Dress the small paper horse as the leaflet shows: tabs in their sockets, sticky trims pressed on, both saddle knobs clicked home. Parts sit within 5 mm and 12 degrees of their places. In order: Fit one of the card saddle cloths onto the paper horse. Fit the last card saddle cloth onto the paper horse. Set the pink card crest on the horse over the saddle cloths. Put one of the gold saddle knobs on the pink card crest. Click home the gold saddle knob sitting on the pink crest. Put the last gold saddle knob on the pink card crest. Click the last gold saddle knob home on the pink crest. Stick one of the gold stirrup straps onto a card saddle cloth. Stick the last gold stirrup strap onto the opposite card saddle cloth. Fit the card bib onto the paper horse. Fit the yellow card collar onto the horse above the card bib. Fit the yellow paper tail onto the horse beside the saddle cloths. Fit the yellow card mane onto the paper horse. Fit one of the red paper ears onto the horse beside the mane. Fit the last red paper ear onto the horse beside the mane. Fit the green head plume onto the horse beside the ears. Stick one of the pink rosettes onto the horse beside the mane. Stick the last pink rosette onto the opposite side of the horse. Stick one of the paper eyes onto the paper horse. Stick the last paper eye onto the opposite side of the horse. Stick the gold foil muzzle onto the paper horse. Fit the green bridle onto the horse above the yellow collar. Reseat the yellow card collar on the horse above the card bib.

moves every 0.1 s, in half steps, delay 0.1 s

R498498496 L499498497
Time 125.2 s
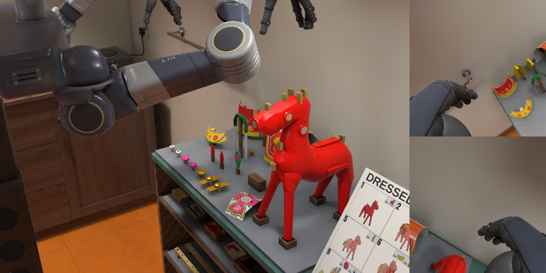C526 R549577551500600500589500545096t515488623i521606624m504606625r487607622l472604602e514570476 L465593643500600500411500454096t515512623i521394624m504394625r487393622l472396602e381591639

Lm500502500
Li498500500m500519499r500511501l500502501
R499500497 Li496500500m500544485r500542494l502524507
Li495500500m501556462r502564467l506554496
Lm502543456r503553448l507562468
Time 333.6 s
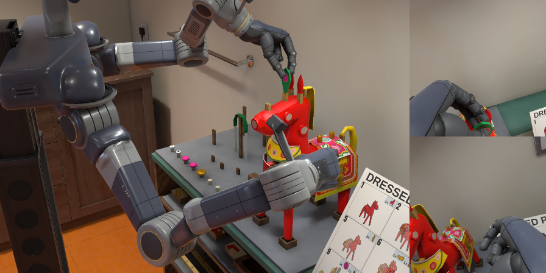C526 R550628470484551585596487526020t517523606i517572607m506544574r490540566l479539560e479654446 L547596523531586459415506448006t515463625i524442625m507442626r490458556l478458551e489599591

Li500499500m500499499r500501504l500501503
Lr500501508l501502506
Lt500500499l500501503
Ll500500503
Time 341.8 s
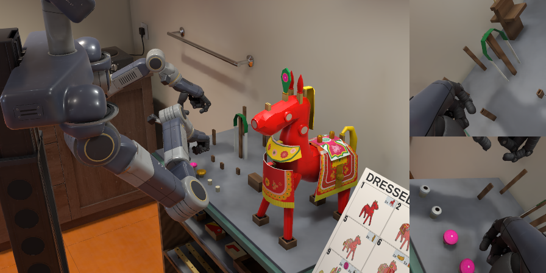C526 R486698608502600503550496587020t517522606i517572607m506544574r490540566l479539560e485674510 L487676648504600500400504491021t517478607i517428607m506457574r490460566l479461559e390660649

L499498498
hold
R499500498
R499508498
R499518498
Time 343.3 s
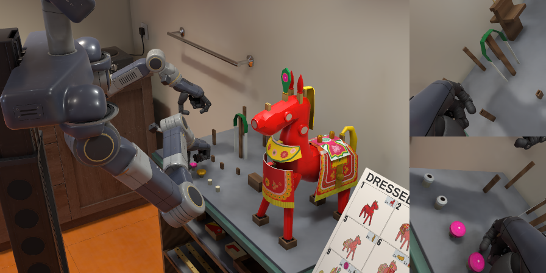C526 R487706608502600503550496587020t517522606i517571607m506544574r490540566l479539560e483676508 L488676648504600500400504491021t517478607i517428607m506457574r490460566l479461559e390660649

Rt500504500i500495500
Ri500495500
Rt500502500
Rt501502500i501495500
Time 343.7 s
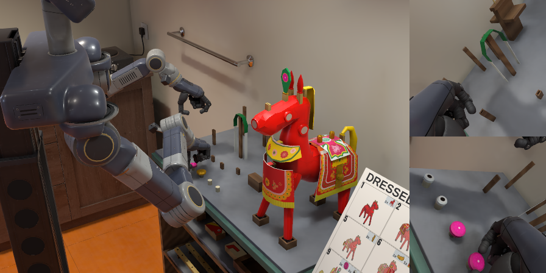C526 R487706608502600503550496587012t517527606i517565608m506544574r490540566l479539560e483676508 L488676648504600500400504491021t517478607i517428607m506457574r490460566l479461559e390660649

Rt501503500i500501500
Rt500501500i500498499
Rt500502499i501496498m500500498r500500498l500500498
Rm500500497r500500497
R498490499t500503499i501495499m500500497l501500497
R498474499m500500497r500500497
R509450492501504502500t500504498i500494498m500500497l501501498 L495504488
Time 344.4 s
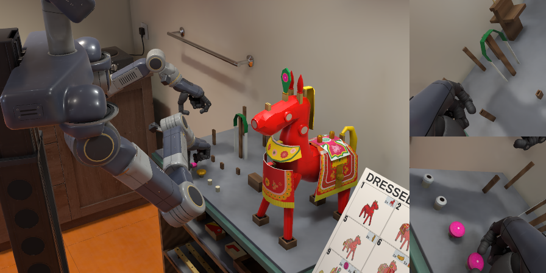C526 R487705608502600503550496587011t517528606i518564608m506544572r490540564l478539558e483676508 L488676648504600500400504491021t517478607i517428607m506457574r490460566l479461559e390660649

R521432483501508504500t501505498i501493497m500500497r500501498l500501498 L493512475
R534418476502512507500t500506498m500500497r500501498e530472502 L487526457
R544410471504514509500m500500497r500501497l500500498e535466500 L480536440
R547406466504514509500m500500497l500501498 L476546424
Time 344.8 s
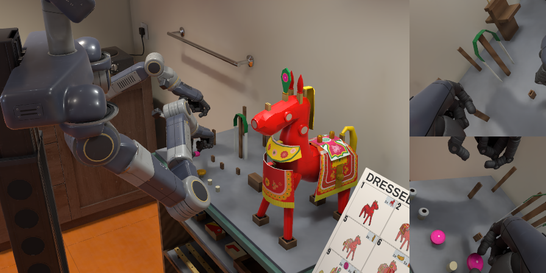C526 R490694606500600504553497585011t518528607i518564608m506544568r490541561l479540555e487672509 L487678644504600500400504491021t517478607i517428607m506457574r490460566l479461559e389663646

R545406465504514509500m500500497r500501497l500501498 L474550416e467518464
R542414468504514509500t500506497i501492497m500501498l500501498 L478546425e454444522
R539424472504514507500i501493497m500501498r499501498l500501498 L480542445e462414547
R537428473502512507500t501504498i501495498 L485540458e482438534
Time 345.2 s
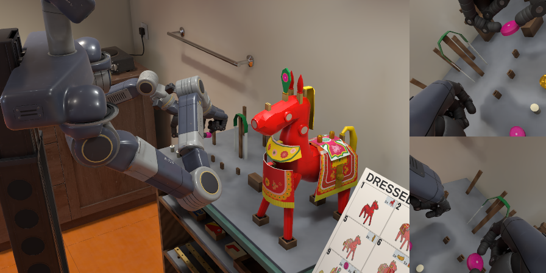C526 R501671598492599508564499577011t517528607i518564608m506544564r490542558l478541553e494665509 L481690626504600501400504491021t517478607i517428607m506457574r490460566l479461559e381663642

R540422468504512507500m500500501 L491536473e496466520
R546414461506516510500t500504498l500500501 L496530486e500476515
R551410458505516512500r500500501 L498516493e502486509
R553410459505514512500 Le503496503
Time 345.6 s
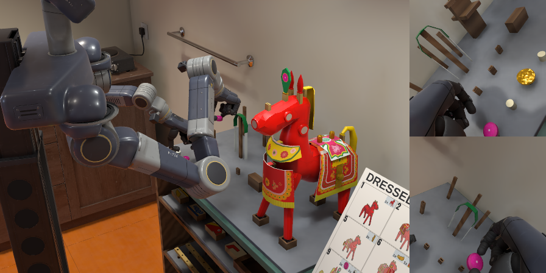C526 R510654592487598513572500570011t518528607i518564608m506545564r490542557l478542552e500657509 L479698621504600500400504491021t517478607i517428607m506457574r490460566l479461559e378654647

R556414458507514512500
R556416458509516513500
R561420455509516513500
R566424452510514515500
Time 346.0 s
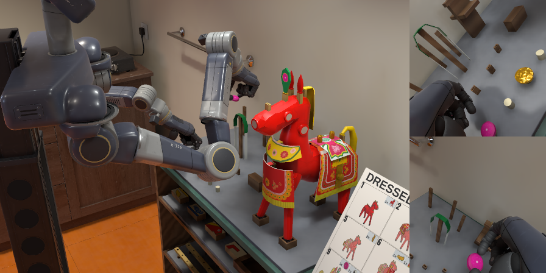C526 R522635583479596520579504561011t517528607i518564609m506545564r490542558l478542552e505645508 L479698620504600500400504491021t517478607i517428607m506457574r490460566l479461559e378653648

R568428451512514518500
R571432449512514518500
R574438446514514516500
R573442440515514519500
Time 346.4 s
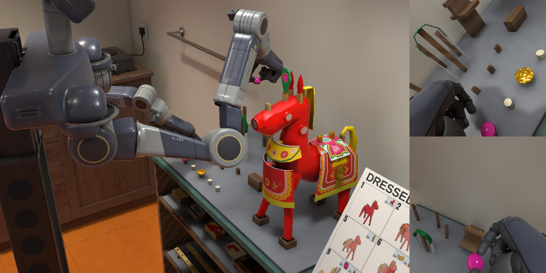C526 R537619573470590530584511553011t517528607i518564609m506545564r490542558l478542552e509634505 L479698620504600500400504491021t517478607i517428607m506457574r490460566l479461559e378653648

R575448434517514519500
R574456430521514521500
R571468425523516523500
R567478419524516524500
